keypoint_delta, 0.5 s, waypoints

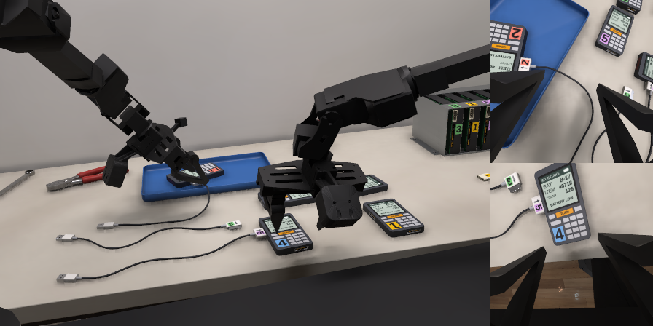R 57 378 681, -18 95 26, 96 12 24, 66. L -116 366 876, 56 79 26, 42 1 -91, 66. Camera 427, -2 37 93, 100 7 0

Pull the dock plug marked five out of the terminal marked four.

R500500500500500500500501500 L555507417496500478515500486
